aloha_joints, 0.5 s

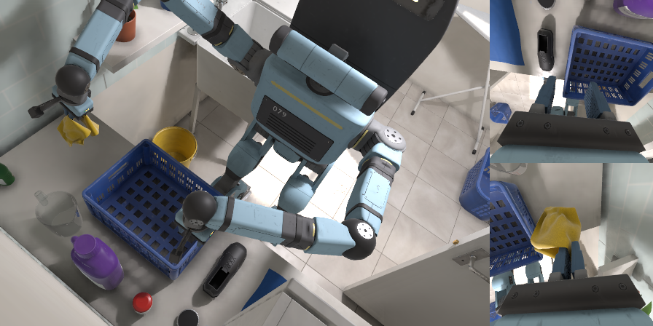R joints -33 136 24 90 -68 80 21, 610 -519 1248, 0 -29 -96, 1 -96 29, 6. L joints 101 8 -88 69 -81 97 -118, 664 -22 1219, 0 0 -100, 0 -100 0, 50. Torso joints 348. Camera 935 116 2107, -52 -15 -84, -56 80 20
[1.761, 0.132, -1.543, 1.206, -1.414, 1.685, -2.056, 0.53, -0.584, 2.375, 0.415, 1.572, -1.184, 1.394, 0.365, 0.06, 0.348]

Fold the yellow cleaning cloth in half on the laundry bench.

[1.754, 0.133, -1.548, 1.211, -1.418, 1.678, -2.054, 0.53, -0.592, 2.372, 0.414, 1.577, -1.190, 1.384, 0.372, 0.05, 0.399]
